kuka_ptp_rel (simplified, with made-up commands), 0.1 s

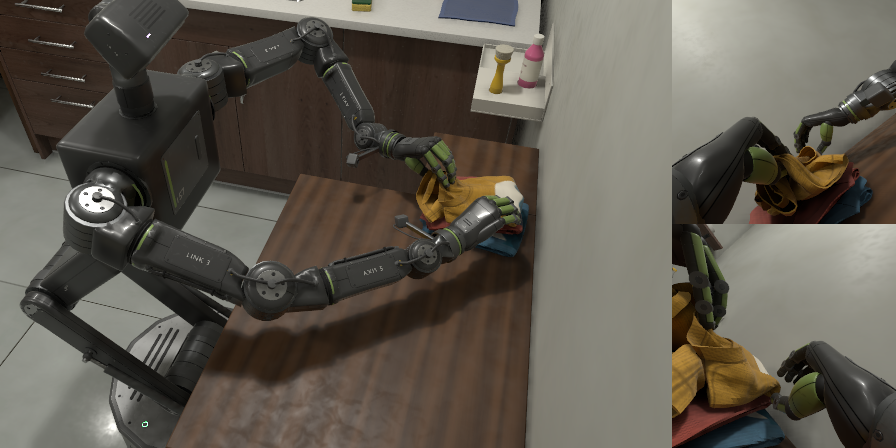R joints 70 2 -69 43 2 12 60, 718 134 79, 55 63 -55, 36 41 83, 25, tips 15 27 125, 21 67 125, 4 66 125, -13 67 122, -28 69 110. L joints 93 62 -119 106 -67 -38 153, 595 201 94, 78 -41 -47, -42 22 -88, 0, tips 12 -39 125, 20 -51 126, 4 -53 127, -12 -47 122, -28 -49 109. Torso joints 328. Base. Camera 627 -826 933, -19 69 -70, 96 26 1

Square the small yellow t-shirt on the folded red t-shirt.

R: PTP_REL {A1 -1.13, A2 1.09, A3 1.25, A4 2.51, A5 -0.17, A6 -1.23, A7 -0.88}
